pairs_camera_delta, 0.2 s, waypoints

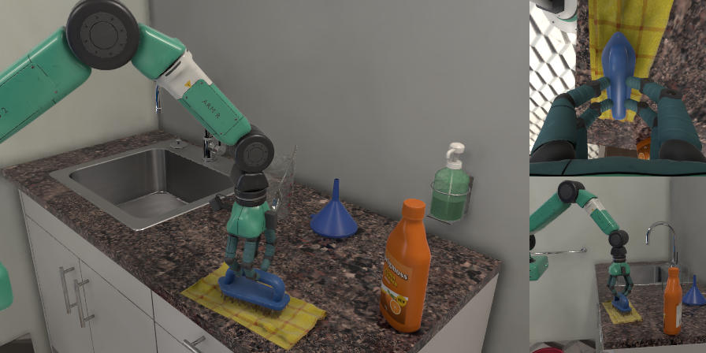R -26 180 980, 0 92 39, 49 -35 80, 20, tips 19 -17 145, 18 19 145, -18 17 143, -18 -15 144. Camera 636, 1 -92 -39

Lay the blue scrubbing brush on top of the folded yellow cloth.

position x=-1 y=+6 z=+2 rotation rx=-0.1 ry=-0.3 rz=+0.4 grip=+57 thumb thumb_x=+0 thumb_y=-33 thumb_z=+1 index index_x=+0 index_y=+34 index_z=+1 middle middle_x=+0 middle_y=+38 middle_z=+2 ring ring_x=+0 ring_y=-39 ring_z=+1
